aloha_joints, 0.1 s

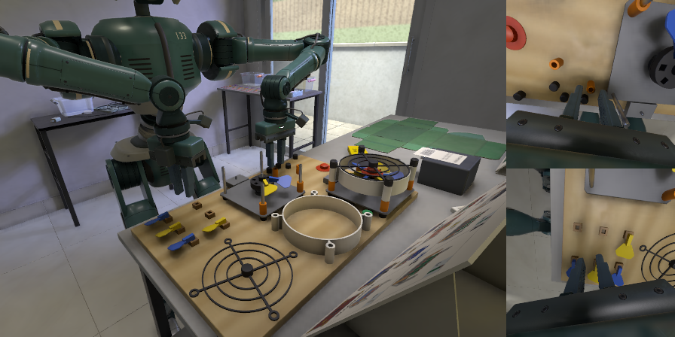R joints 102 32 -114 115 -87 68 -37, 384 -99 100, -1 3 -100, 89 45 0, 20. L joints 89 55 -107 126 -101 76 72, 347 202 69, 0 0 -100, 0 -100 0, 28. Torso joints 387. Base. Camera 912 -298 394, -73 54 -42, 61 79 -4
[1.551, 0.967, -1.865, 2.206, -1.764, 1.326, 1.262, 0.25, 1.778, 0.565, -1.988, 2.003, -1.514, 1.195, -0.646, 0.18, 0.387, 0.000, 0.000, 0.000]

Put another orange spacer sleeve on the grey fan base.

[1.553, 0.968, -1.864, 2.207, -1.762, 1.328, 1.261, 0.25, 1.814, 0.765, -2.082, 2.127, -1.571, 1.155, -0.495, 0.18, 0.386, 0.000, 0.000, 0.000]
